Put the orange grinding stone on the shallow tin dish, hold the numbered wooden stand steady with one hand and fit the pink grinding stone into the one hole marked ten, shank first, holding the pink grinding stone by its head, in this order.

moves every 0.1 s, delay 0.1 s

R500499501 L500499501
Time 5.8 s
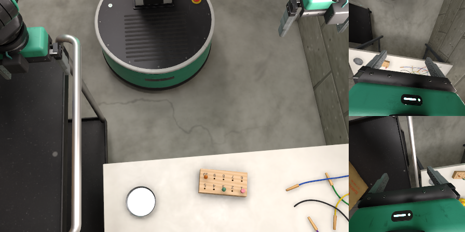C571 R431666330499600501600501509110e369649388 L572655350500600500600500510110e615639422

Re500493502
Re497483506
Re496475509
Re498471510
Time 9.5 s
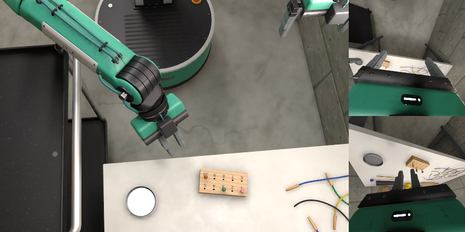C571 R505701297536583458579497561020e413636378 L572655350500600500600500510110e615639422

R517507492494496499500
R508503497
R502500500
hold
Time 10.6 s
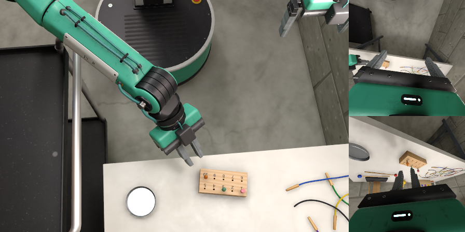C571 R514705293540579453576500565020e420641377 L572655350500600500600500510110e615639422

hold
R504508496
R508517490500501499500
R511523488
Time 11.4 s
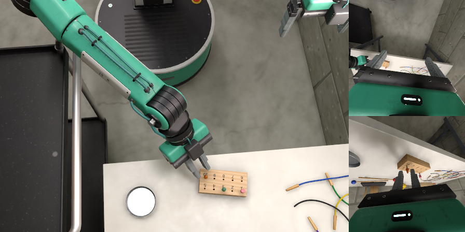C571 R520716287540579453576500564020e429652375 L572655350500600500600500510110e615639422

R504510495e516514500
R502505497
hold
hold
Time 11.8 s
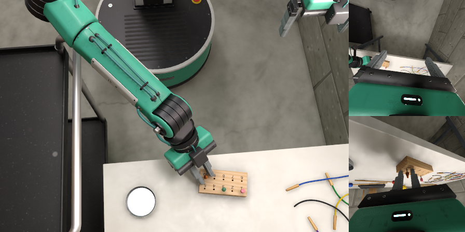C571 R522720285540579453577500564020e434656375 L572655350499600500600501510110e615639422

hold
R500498502
R500498502501500500500
hold
R499499502
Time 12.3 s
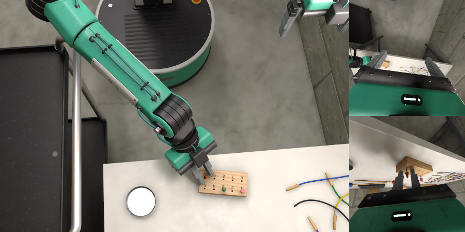C571 R522720285540579453577500564020e434657375 L572655350500600500600500510110e615639422

hold
hold
R499499501500500500495
hold
R499499502500500500495
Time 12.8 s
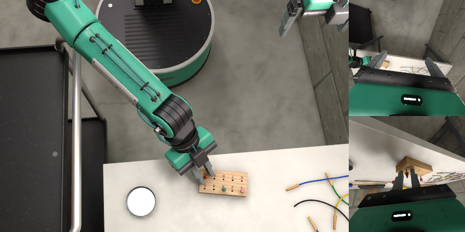C571 R522720285540579453577500564015e435657375 L572655350500600500600500510110e615639422

R499498502
R499498501500500500497
hold
hold
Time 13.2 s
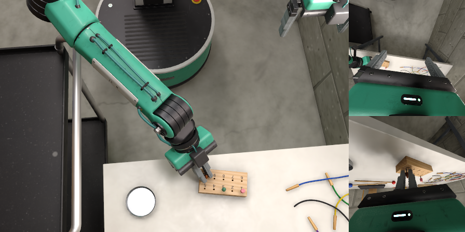C571 R522720285539579453577500564009e435657375 L572655350500600500600500510110e615639422

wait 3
R499497502
R499495502
R499493501
R499490501
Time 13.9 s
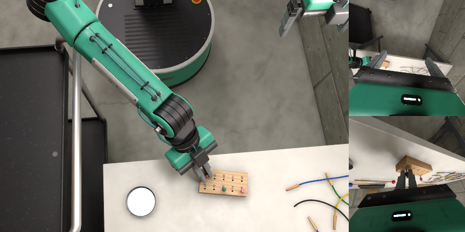C571 R522719285539579453577500564009e435656375 L572655350500600500600500510110e615639422

R499487502
R499485502
R499490502
hold
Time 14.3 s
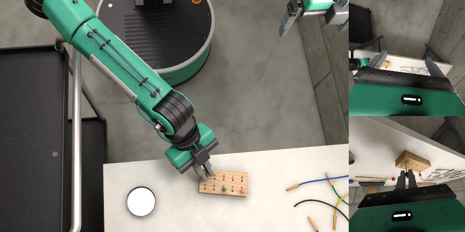C571 R522714285539579453577500564009e434654375 L572655350500600500600500510110e615639422

R499499501
hold
R499497501499500500500
R497489501498499501500
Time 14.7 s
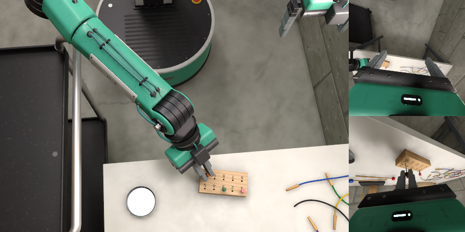C571 R522714285539579453577500564009e434654375 L572655350500600500600500510110e615639422

R495482501497496503500
R492486500496492507500
R489495498494489510500
R488500497493488512500e503501500
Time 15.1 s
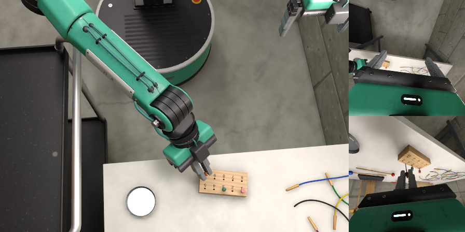C571 R520709285538580452571509570009e433651376 L572654350500600500600500510110e615639422

R488501498493487512500e503499500
R488500499493487512500
R487501498494487512500
R488502498494487513500
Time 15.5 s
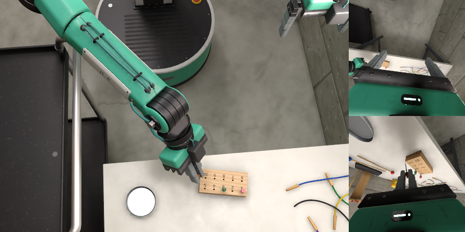C571 R515710283533581451552528581009e432650376 L572655350499600500600500510110e615639422

R489502498494487513500
R488501498494486512500
R487501498495486512500
R488501498495487512500
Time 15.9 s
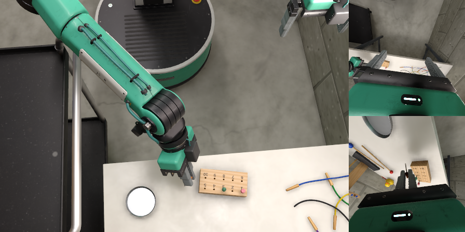C571 R511711281528582450528543586009e431650376 L572655350499600500600501510110e615639422

R489501498495487513500
R488501498495486513500
R488501498495486513500
R488501498495487512500e500501501
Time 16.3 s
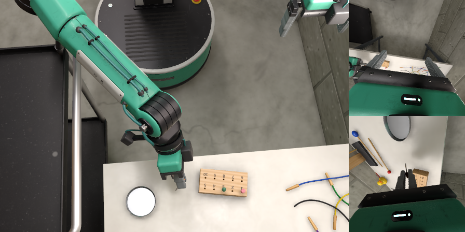C571 R506712280522583449501552585009e430651375 L572655350499600500600501510110e615639422

R488501498495486512500e502499500
R487501498496486513500e502502500
R488501498496486513500
R488501498497487513500
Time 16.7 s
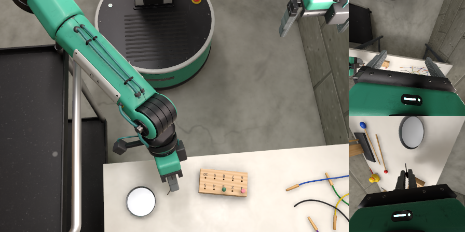C571 R501713278518584448473555579009e429650375 L572655350500600500600500510110e615639422

R488501498497487513500
R488501498497486513500
R488501498497486513500
R488501498497486513500
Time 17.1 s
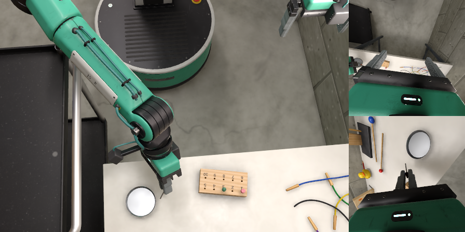C571 R496714277512584447447551568009e428650375 L572655350500600500600500510110e615639422

R488502499497486513500
R488502499498486512500
R488501498498486513500e503502500
R488501497498486513500e504501501
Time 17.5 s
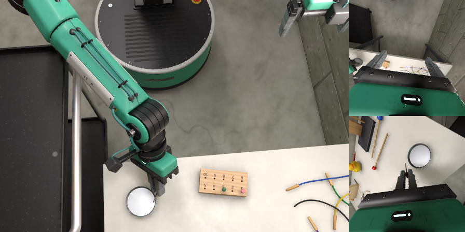C571 R492715276508584446425541553009e427651375 L572655350500600500600500510110e615639422

R489500498498486513500
R488501498499487513500
R487501498499487513500
R488501498499486513500
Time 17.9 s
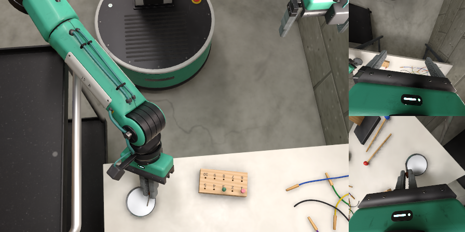C571 R487716274502584445410525535009e427650375 L572655350500600500600500510110e615639422

R488501499499486513500
R489501499499487512500
R490500499499489511500
R492500499500492508500
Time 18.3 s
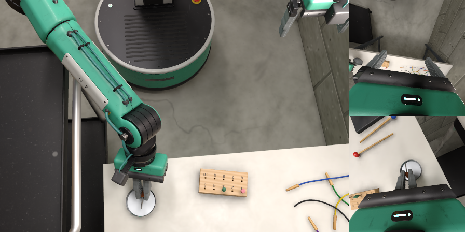C571 R482717273498583444401508515009e426651375 L572655350500600500600500510110e615639422

R494500500500495505500
hold
R499499501500499501500
hold
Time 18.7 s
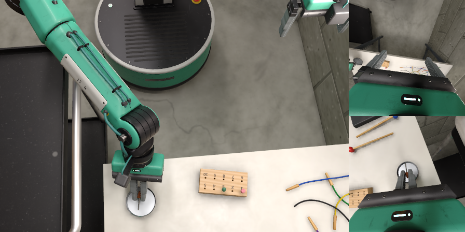C571 R481717272496583444400501508009e426651375 L572655350500600500600500510110e615639422

hold
R499507501
R499514501
R500515501
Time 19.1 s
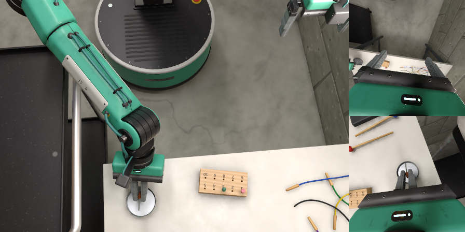C571 R481720272496583444400500508009e426652375 L572655350500600500600500510110e615639422

R500511500e509509499
R499509501
R499507501499500500511
R499505502
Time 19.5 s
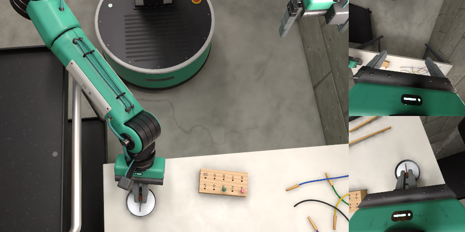C571 R481725272496583444400500508012e428655374 L572655350499600500600500510110e615639422

hold
hold
hold
hold
R499487501 L497503497499496502500e499498500
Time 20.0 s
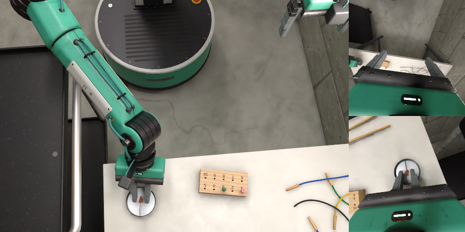C571 R481726272496582444400500508020e427655374 L572655350500600500600500510110e615639422

R501475502500499500500 L495508493499492504500e500496502
R510470508500494499500 L494513489498489505500e500496502
R520473515499488498500 L493516486497486507500e500499500
R526480519498484497500 L492518483497484508500e500505498
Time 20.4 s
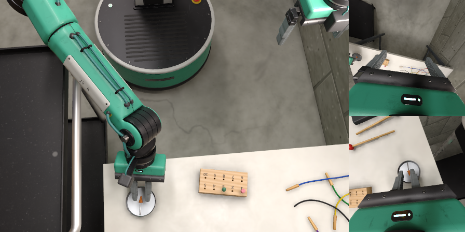C571 R483718273498582444400501504020e426650375 L571658347495600498598505520110e615638423

R529486521497483497500 L492519483498484509500e500510495
R530490522496483497500 L491519482498484509500
R531489522495483496500 L492518482499484510500
R531489522495483496500 L491518483499484510500
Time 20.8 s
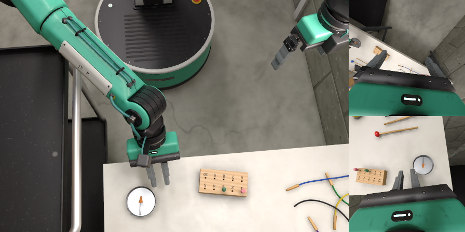C571 R495711281515580442402504480020e420644376 L568667339483598492589518542110e616641422

R530488522494483496500e494497501 L491519483499484510500
R530488522493483497500e496497501 L492518483500485510500
R530488522492483497500e497498501 L492518483501485510500
R529489522492484496500e499499500 L492518483501485510500
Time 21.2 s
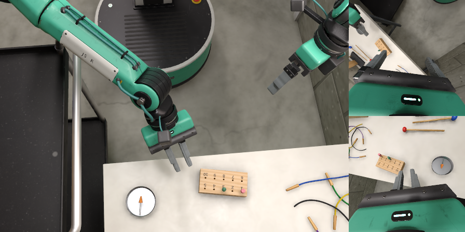C571 R509707291534573441411506455020e417641377 L565675331471595487573531561110e616647420

R529489521491485496500 L491518483501485511500
R527488520490487497500 L491517483502485511500
R524490519491488497500 L492518483502486511500
R518493515494491498500 L492518483502486511500e496511493
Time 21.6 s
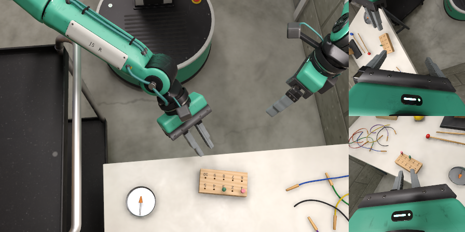C571 R522702299551563442423503436020e416639377 L562684323460590481551539577110e615653418

R511496510496494498500 L492518483503486511500
R506497506 L492517483504486512500
L492518483504486512500
R499498501500499500500 L492517483504487512500
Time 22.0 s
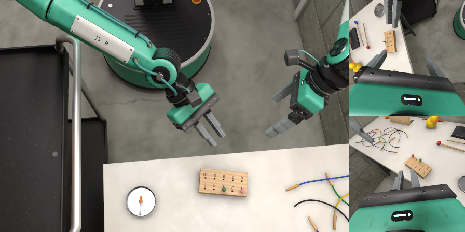C571 R528701304558558443430500429020e416640377 L559692315449583476527541587110e614658416

L492517483505488513500
L492517483506488513500
L492517483506488512500
L492517483506488512500
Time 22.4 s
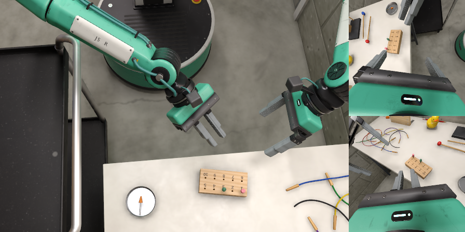C571 R528700304559558443430500428020e416640377 L556700307439574472502537593110e611666412

L492517483506488513500
L493517483506489513500
L492517483507490513500
L492517483508490514500
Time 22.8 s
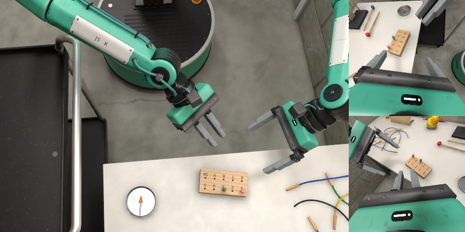C571 R528700304559558444430500428020e416640377 L553708299431565467480526594110e607674409

L492516484508490514500
L493516485507491512500
L494514486506492511500
R499499502 L495510490505494509500
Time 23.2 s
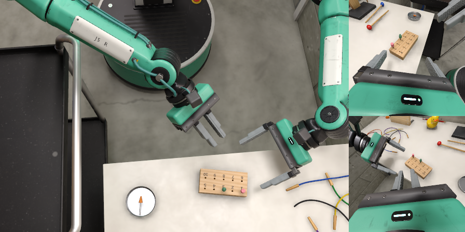C571 R528700304559558444430500428020e416639377 L550716291424554464463509592110e600682404

L496506494503496505500e487503492
L498501498501498502500e492500495
L499499500
hold
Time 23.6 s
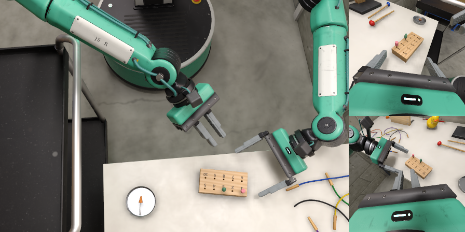C571 R528700304559558444430500428020e416639377 L549719287422549462456500590110e596684402

hold
L499498502500500500500
hold
L496500498500500500496
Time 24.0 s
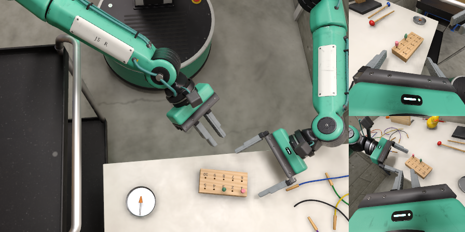C571 R528700304559558444430500428020e416639377 L549719288421549462456500590110e596684402

L489503491
L484505489
L482506491
L485507494
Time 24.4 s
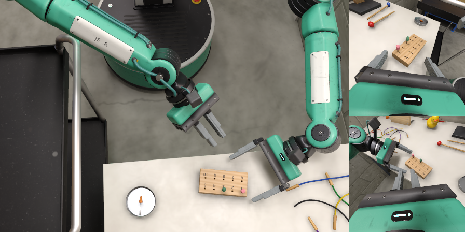C571 R528700304559558444430501428020e416639377 L545721284421549462456500590106e590685398

L488506496
L492503498
L495500501
hold
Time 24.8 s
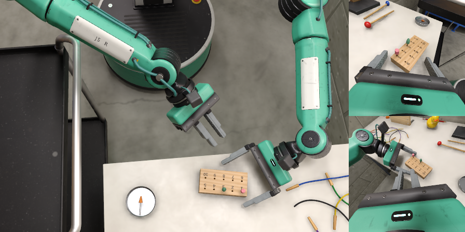C571 R528700304559558444430500428020e416639377 L541724281421549462456500590106e583686395

hold
L500499501500500500460
L499499501500500500460
L498498502500500500460
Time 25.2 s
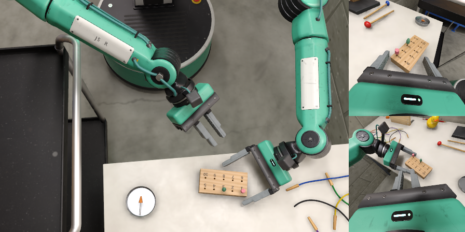C571 R528700304559558444430500428020e416639377 L541724281421549462456500590085e583686395

L498498503500500500460
L499498502500500500460
L500498502500500500490
L499498502499500500490
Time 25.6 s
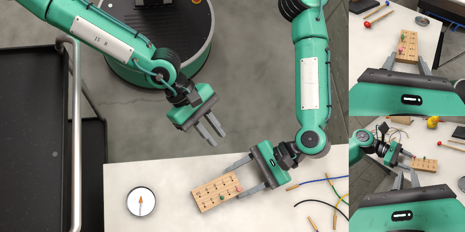C571 R528700304559558444430500428020e416639377 L541724281421549462456500590060e583686395

L499498502499500500490
hold
hold
hold
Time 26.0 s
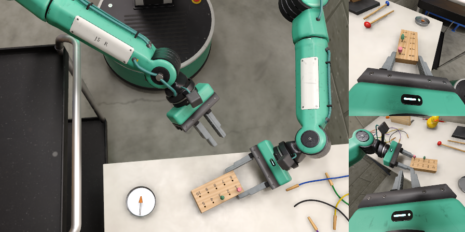C571 R528700304559558444430500428020e416639377 L541724281421549462456500590060e584686395

hold
hold
L498497503
hold
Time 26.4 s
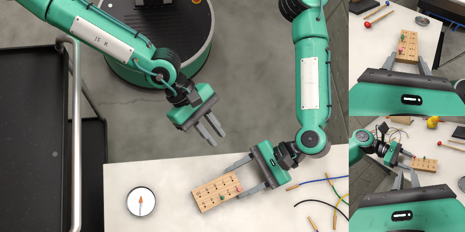C571 R528700304559558444430500428020e416639377 L541724281421549462456500590060e584686395

L499497503
hold
hold
R500500501 L499498503
